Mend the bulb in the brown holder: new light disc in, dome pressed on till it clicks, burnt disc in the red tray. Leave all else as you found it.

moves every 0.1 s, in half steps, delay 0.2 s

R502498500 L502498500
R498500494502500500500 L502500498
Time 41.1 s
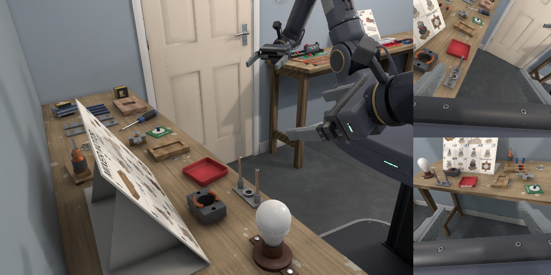C526 R542564523438528427424501565110e592482525 L540555380450539577571468563110e626481350

R491502483504498500500 L500500496498498498500
R479504462506496498500 L498502494496496496500
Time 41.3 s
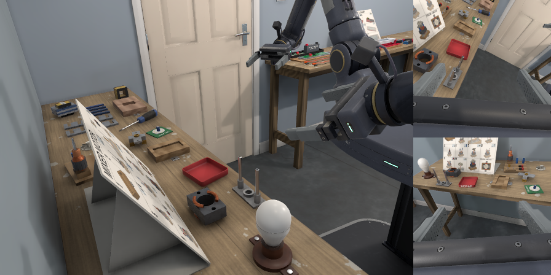C526 R542564523438528427424501565110e592482525 L540555380450539577571468563110e626481350

R465508441510494495500 L497504490494496497500
R454510424513494493500 L495508486492494495500
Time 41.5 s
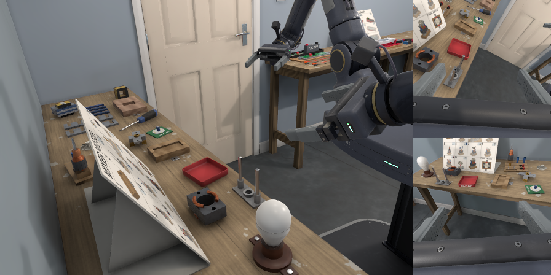C526 R540565520439530427423500564110e592482524 L539555379450541576570468563110e626481350

R449510412515492491500 L493508483489492491500
R446510406517492491500 L490508481489490489500
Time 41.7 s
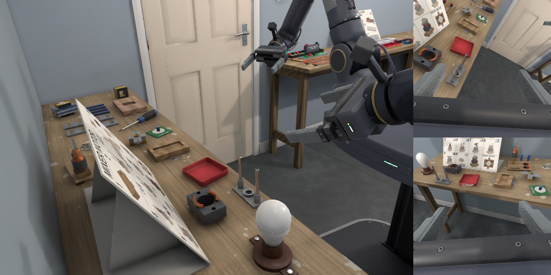C526 R536566514441534427422499562110e591480522 L539556378449543574569468565110e627481351

R446510406517492493500 L488510477487488489500
R450508408517492493500 L488512475485488489500
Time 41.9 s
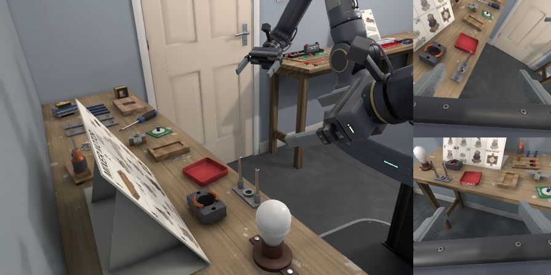C526 R530567504445540427420498560110e592478517 L538557376449548571565468569110e627481351

R452508406517492491500 L488510475485488489500
R452506404517492493500 L488510475485488489500
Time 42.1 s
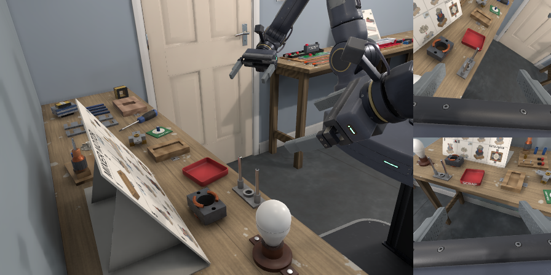C526 R524568494448546428418497557110e592476514 L536558374447553566561469573110e627480352

R454506403517492493500 L488510475485486487500
R458508403517492493500 L488512477485486487500
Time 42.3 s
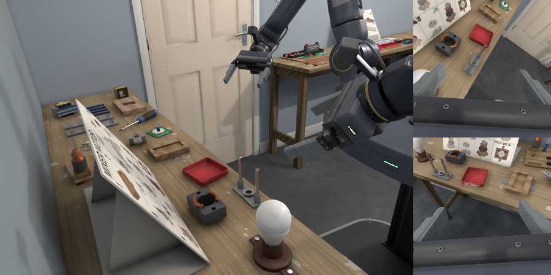C526 R518570481453554430416496554110e592476513 L534560370447561559555471578110e626479354

R462508401517492491500 L490512477485488487500
R464510401515492491500 L488512477485488489500
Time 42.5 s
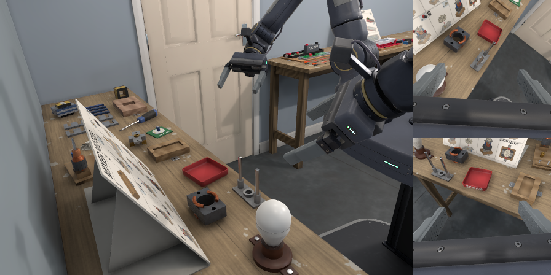C526 R513571471457560432414495551110e590477514 L533561368447566553550473583110e626479355

R466508398515492493460 L488510475485488489500
R470510398515492493460 L490510477485488487500
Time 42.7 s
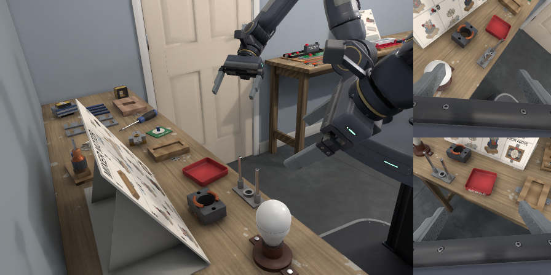C526 R510571463460564434413496548110e588478515 L532562366448570549546475585110e625479356

R473510396517492493460 L490512477485488487500
R477512394517492493500 L490514477485488487500
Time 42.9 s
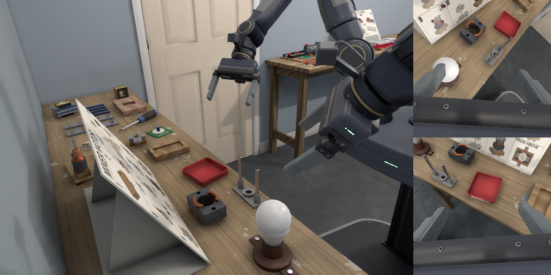C526 R506573452464569437411495545110e582480516 L530564363449575543541478588110e624478357

R481512393517492493460 L490514475485488487500
R485516393517492491460 L490514477485488489500
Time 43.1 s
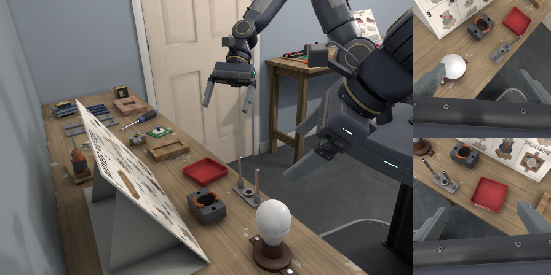C526 R502574439469575441409495542091e570482509 L529566360452580535535482592110e621478360

R487518395515492491460 L490516479485488489468
R491518396515492493461 L492516481485488487500
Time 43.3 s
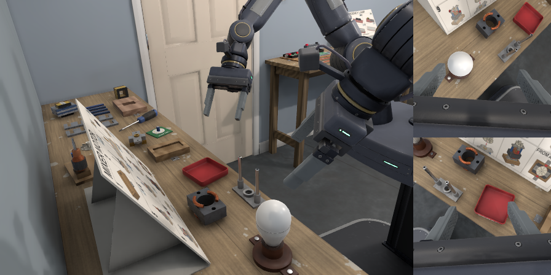C526 R501576430473578444408496539069e567482505 L528567358453583530531484594110e620478361

R493518396515492493500e458520401 L495518482485488487500
R495520394517492493500e462528399 L495520484485488489500
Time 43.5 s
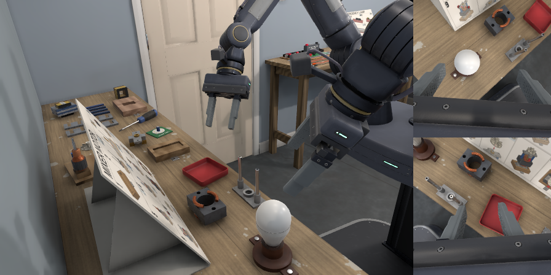C526 R499578419477582448407497536040e561483495 L526569356456587523527488596110e618478363

R495524394517490493500e465536394 L497522486487488489500
R498524400515492493500e472540398 L499518490489490491500
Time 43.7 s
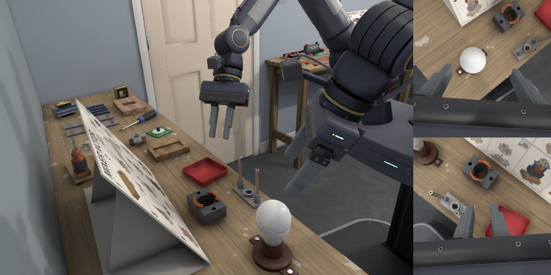C526 R498580408481586453406497533023e557485485 L526571354459590516522492597082e615478365

R498522408513492493500 L502514496491492493500
R500518428512494495500 L502508498492496495500
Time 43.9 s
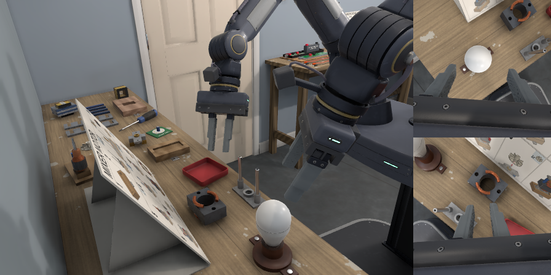C526 R497584394486590459404499529023e551491468 L525574352462592510517497598078e611479369

R500512454508496497500 L502506500
R500504476 L502502502498498498500
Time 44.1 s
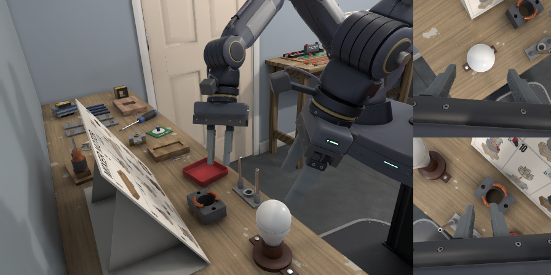C526 R497585388489592462404499527023e550493464 L525575352464593507515498599078e610479370

hold
hold
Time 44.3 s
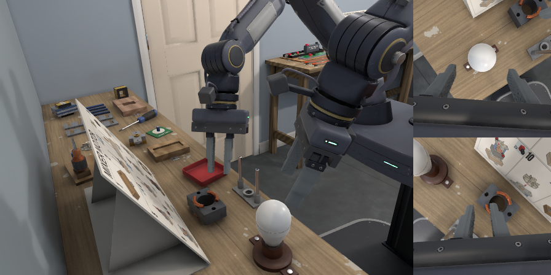C526 R497587383490593464403500526023e549497457 L525575352465593505515500599078e609479371

hold
hold
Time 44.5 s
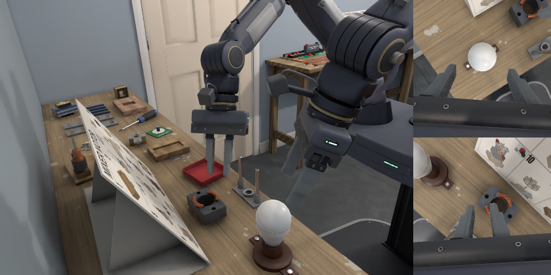C526 R497587383490593464403499526023e549497457 L525575352465594505514500599078e609479372

hold
R502498502 L502498502
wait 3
L498506502
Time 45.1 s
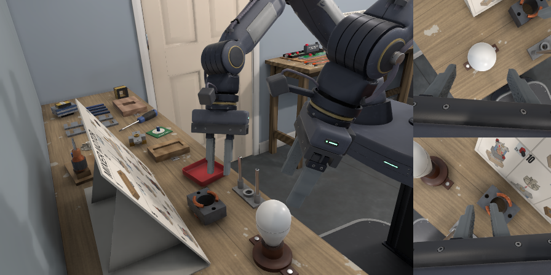C526 R497587383490593464403500526023e549497457 L525575352465594505514500599078e609479372

L494516502
L488536501
L482550501
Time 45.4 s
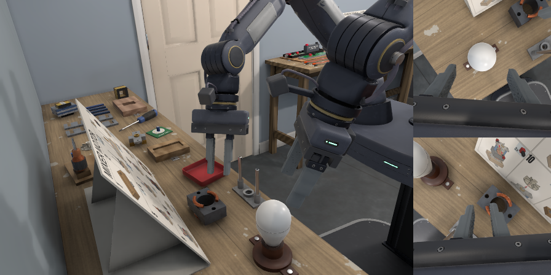C526 R497587383490593464403499526023e549497457 L525576352465594505514500599078e609480372

L478556504
L480552506500500502493
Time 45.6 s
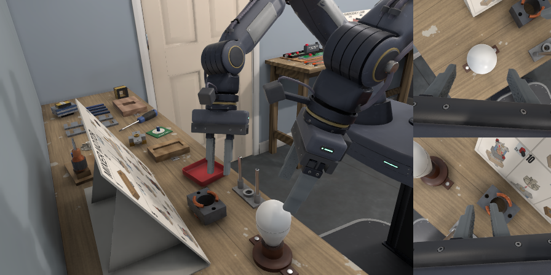C526 R497587383490593464403499526023e549497457 L524579352465594505514500599078e606481371

L486540505
L492524503
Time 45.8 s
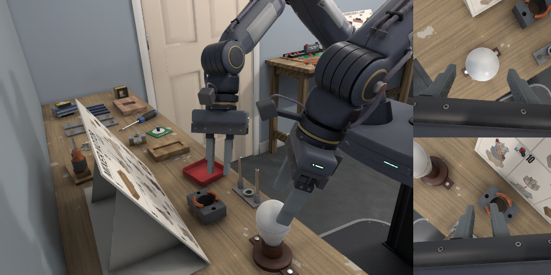C526 R497587383490593464403500526023e549497457 L521587352465594505514500599078e599485370

L498510500
L500502500498500500493
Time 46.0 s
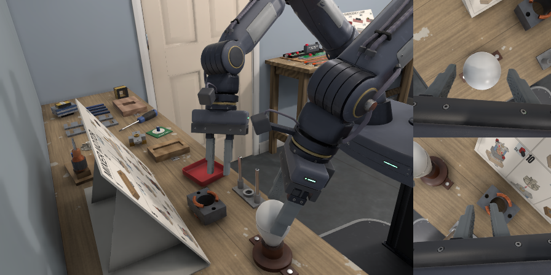C526 R497587383490593464403500526023e549497457 L519590353465593505514500599078e598486370

hold
L502498502500500500493
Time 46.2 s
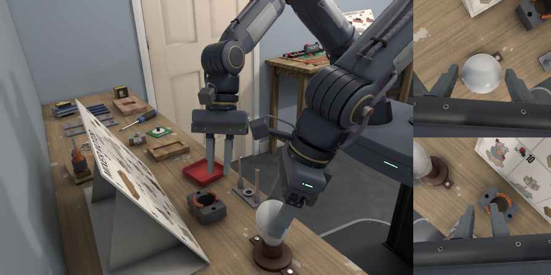C526 R497587383490593464403500526023e549497457 L519592353464593505514500599071e597487370

hold
L502498500500500500493
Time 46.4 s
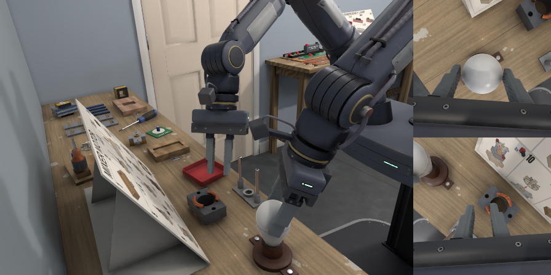C526 R497587383490593464403500526023e549497457 L519592353464593505514500599064e597487370

hold
L502498500500500500493
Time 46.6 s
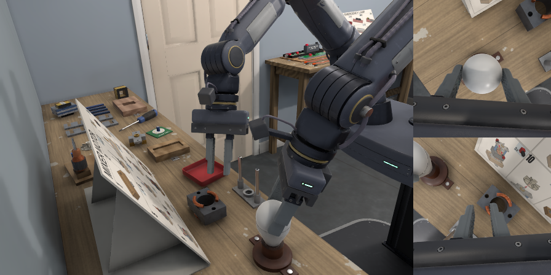C526 R497587383490593464403500526023e549497457 L519592353464593505514500599058e597487370

L502498500500500500504
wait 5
L502490502502500500500
R504498500 L502478502504500500500
R509492493 L502462502506500500500
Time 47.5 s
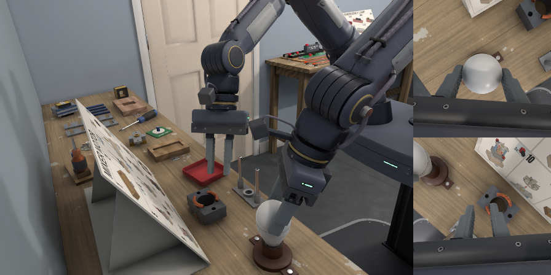C526 R497587383490593464403500526023e549497457 L519592353464593505514500599058e597487370

R519488482500498500500 L504454496
R531480463 L512444479
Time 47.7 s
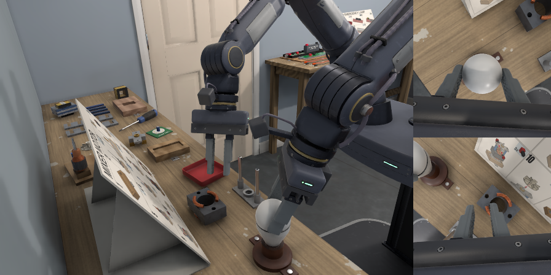C526 R497587383490593464403500526023e549497457 L519590353465593506514499599058e598486370

R548472448498496500500 L525436460498498500500
R563470435498496500500 L537438439
